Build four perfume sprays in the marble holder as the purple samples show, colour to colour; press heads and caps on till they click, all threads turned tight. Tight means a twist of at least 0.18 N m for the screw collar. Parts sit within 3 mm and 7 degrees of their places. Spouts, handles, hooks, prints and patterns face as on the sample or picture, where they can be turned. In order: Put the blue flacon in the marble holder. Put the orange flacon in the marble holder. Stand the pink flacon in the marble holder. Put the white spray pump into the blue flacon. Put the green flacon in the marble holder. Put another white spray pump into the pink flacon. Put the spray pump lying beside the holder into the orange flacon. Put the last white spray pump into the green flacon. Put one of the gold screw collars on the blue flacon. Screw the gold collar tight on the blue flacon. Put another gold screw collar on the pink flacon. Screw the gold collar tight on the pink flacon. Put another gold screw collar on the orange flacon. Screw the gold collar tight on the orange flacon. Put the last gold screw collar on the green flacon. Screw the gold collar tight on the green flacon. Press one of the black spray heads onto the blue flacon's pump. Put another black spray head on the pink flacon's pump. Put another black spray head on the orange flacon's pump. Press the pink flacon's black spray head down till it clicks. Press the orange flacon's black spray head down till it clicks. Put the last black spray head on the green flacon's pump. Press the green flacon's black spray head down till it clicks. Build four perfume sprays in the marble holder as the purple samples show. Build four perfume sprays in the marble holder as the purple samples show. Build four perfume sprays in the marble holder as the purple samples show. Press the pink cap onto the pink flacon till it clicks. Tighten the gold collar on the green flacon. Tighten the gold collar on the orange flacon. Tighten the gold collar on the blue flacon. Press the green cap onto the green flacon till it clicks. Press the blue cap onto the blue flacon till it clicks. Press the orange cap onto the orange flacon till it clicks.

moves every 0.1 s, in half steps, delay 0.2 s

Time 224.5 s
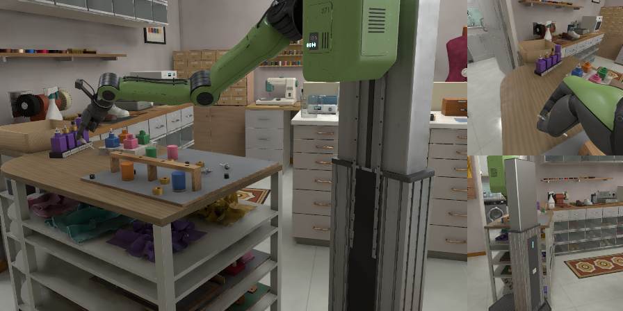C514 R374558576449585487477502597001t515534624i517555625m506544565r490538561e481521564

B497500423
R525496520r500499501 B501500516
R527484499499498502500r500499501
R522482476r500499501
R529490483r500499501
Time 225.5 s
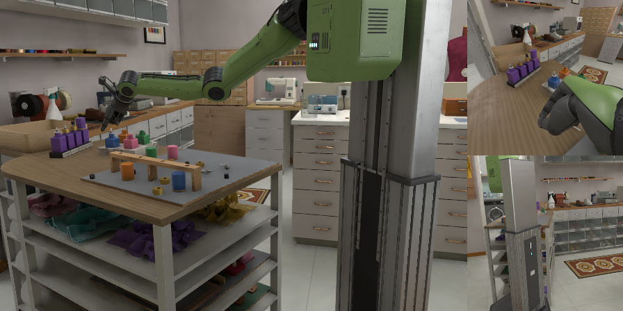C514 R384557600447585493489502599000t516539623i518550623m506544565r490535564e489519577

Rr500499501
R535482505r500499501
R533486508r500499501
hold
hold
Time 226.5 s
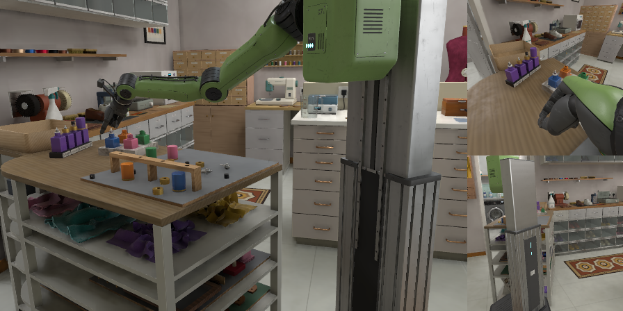C514 R382559601448585492489502599000t516539623i518550623m506544565r490533567e488519577

B500500498
B500500488
B500500470
R530490513 B500500451
R529492518 B500500440
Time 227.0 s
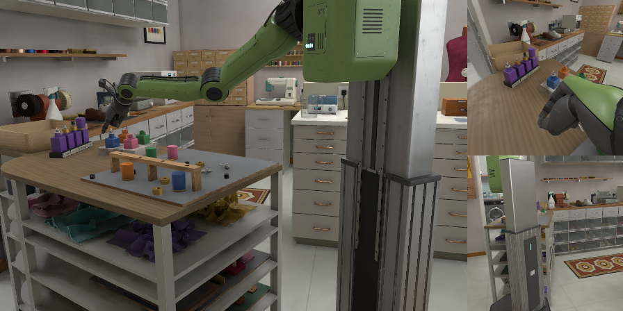C514 R384559605448585493491502600000t516539623i518550623m506544565r490533567e489519578

B500500440
B500500449
B500500465
R527490499
R526490498
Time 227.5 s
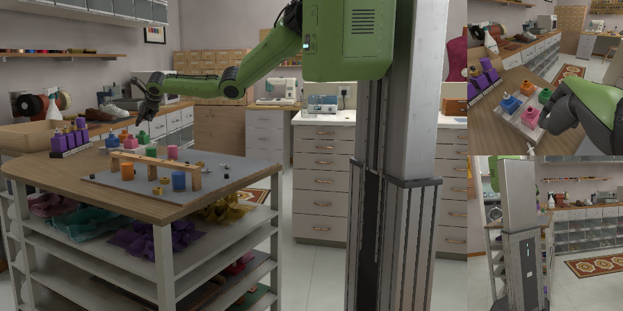C514 R406559642447585503510502599000t516539623i518550623m506544565r490533567e504519594

hold
hold
hold
hold
R528492505 B500500499
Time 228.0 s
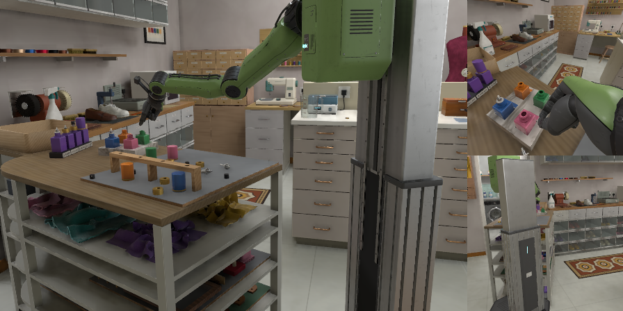C514 R407559643447585504511502599000t516539623i518550623m506544565r490533567e506519596

B500500491
B500500482
B500500479
hold
hold
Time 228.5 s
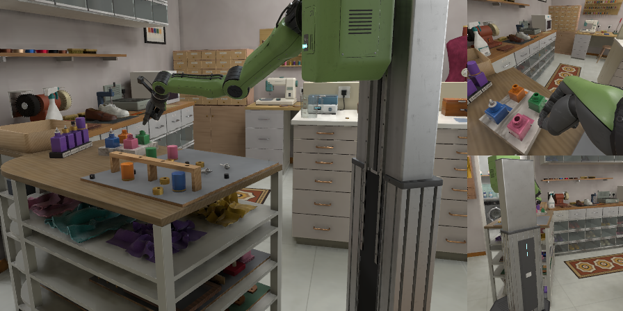C514 R411559648448585505514502599000t516539623i518550623m506544565r490533567e507519597

hold
hold
hold
hold
hold
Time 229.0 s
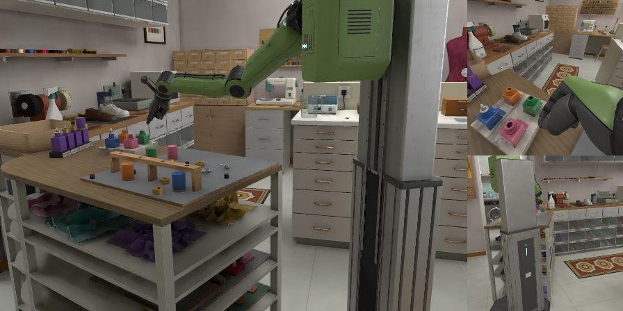C514 R413559650448585506515502599000t516539623i518550623m506544565r490533567e509519599

hold
R529490503500498500500t500502500i500498499m500500503r500502500
R536490511504494498500t499488502i497517502m500500508r500507499
R548488519511490495500t500487501i498518502
R558486526517486493500t500489501m500500505r500504500
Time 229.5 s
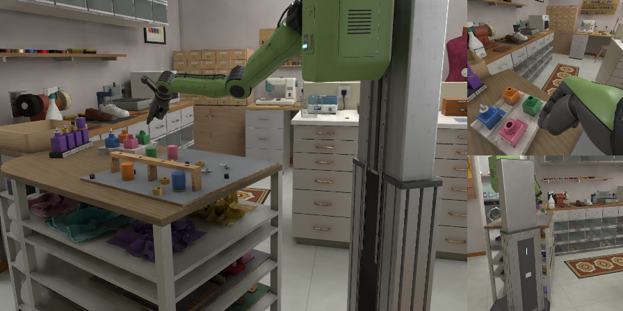C514 R413559650448585506514502599000t515538623i517551624m506543567r490534566e509519599

R564482527524480490500
R563480525526476487500m500500501
R562478519526476487500
R557478513525476486500
R554478506525474486500
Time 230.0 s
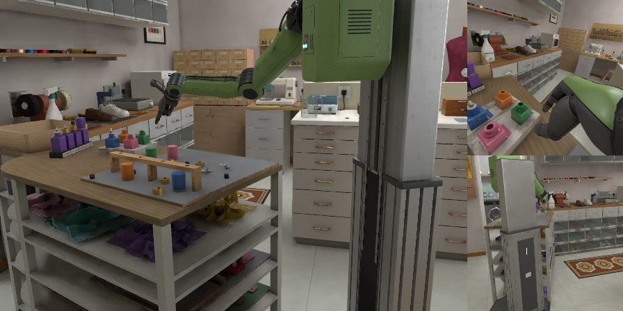C514 R422557655454588515498482598015t515526625i516568626m506543574r490540566e520520606

R550480498523472484500
R546482493523472484500
R542484488521472483500
R540486484521472483500
R538488478520472482500
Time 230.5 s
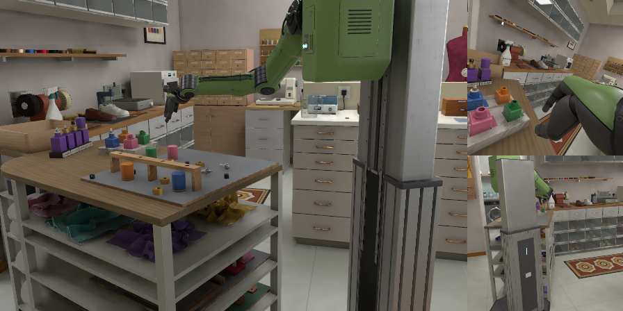C514 R430555655461589525473463589015t515525625i516568626m506543574r490540566e533518614

R537490472520472482500
R534494465518472481500
R534500462518470481500
R533504460517470480500
R535508456515470481500
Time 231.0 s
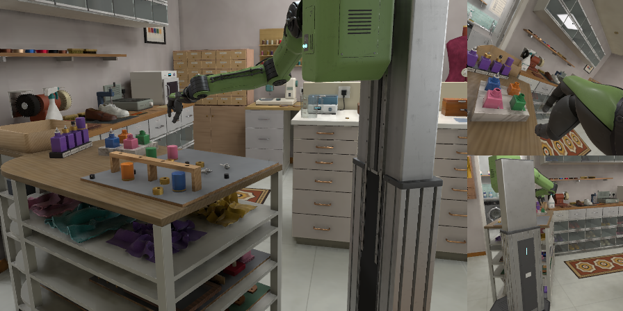C514 R437555646468589532446456571015t515525625i516568626m506543574r490540566e543511621

R537512450515470481500
R541518448514470480500
R543522445514470480500
R548526441511468481500
R554530440511468481500
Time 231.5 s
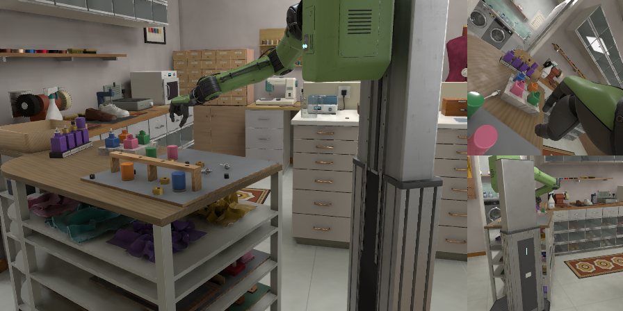C514 R444558634475590536421459547015t515525625i516568626m506543574r490540566e548502626

R562534439511468481500
R572536438508468481500
R580536438507468480500
R587534439507468480500
R592532438505468479500
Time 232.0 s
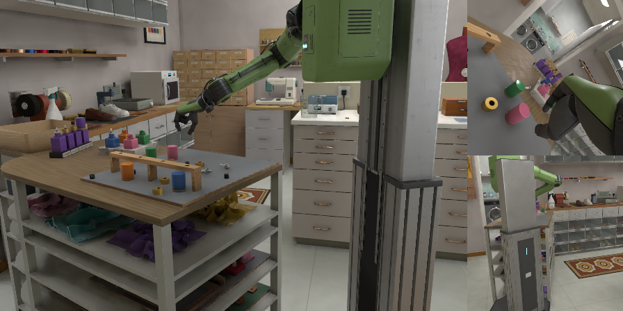C514 R454564617481591538406472518015t515525625i516568626m506543574r490540566e549495628

R597528441502468480500
R599526445500468478500
R601524446500468478500
R599522449499468477500
R593520458498470479500
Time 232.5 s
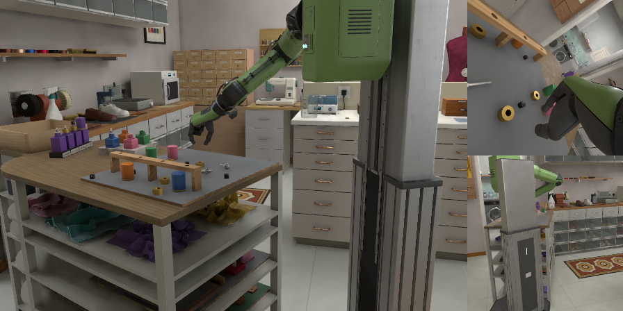C514 R470571599488592537401491490015t515525625i516568626m506543574r490540566e552493629

R583518468497472483500
R570514476495478487500
R563510483495482489500
R553508491496484492500
R542504495496488495500
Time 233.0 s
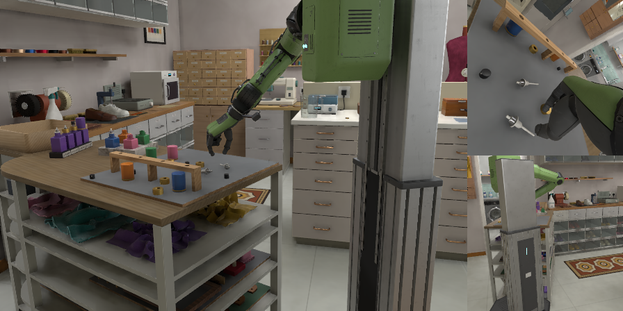C514 R487577586494594532406505467015t515525625i516568626m506543574r490540566e555491630

R529498503
R520494509498498499500
hold
hold
R521504508496498502500
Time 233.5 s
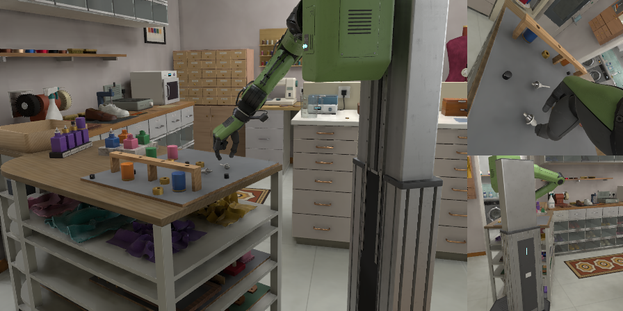C514 R492579583495595530408507461015t515525625i516568626m506543574r490540566e557492630

R528514502492496504500
R530520502493498507500
R528518502493498507500
R525516506495498507500
R523512509
